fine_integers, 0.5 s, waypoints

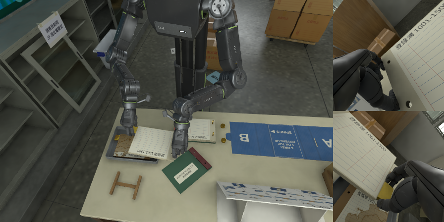R 571 -3 977, 0 0 -100, 97 24 0, 31, tips 12 17 104, 19 60 105, 5 60 105, -9 36 47, -18 35 43. L 578 220 961, 1 0 -100, -97 -24 -1, 28, tips 12 -11 91, 13 -68 92, 5 -36 62, -8 -34 56, -18 -33 50. Base. Camera 942 424 1720, -55 -35 -76, -45 89 -8
57094,-285,97731,19376,24714,-35,3097,1174,1651,10444,1889,6002,10546,471,6015,10529,-882,3576,4685,-1830,3502,4313,57798,21979,96065,-24713,19329,-64,2841,1199,-1106,9053,1283,-6766,9180,509,-3647,6213,-821,-3428,5554,-1814,-3275,5016,0,0,0

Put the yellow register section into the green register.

47532,4337,93419,18860,25178,58,1583,1861,3668,9951,1894,5109,10347,464,5305,10323,-901,3598,4653,-1771,3419,4380,47420,25729,91613,-25085,18856,-91,2947,1792,-884,8965,1284,-6663,9079,511,-3648,6223,-824,-3441,5554,-1798,-3274,5021,-8,0,3
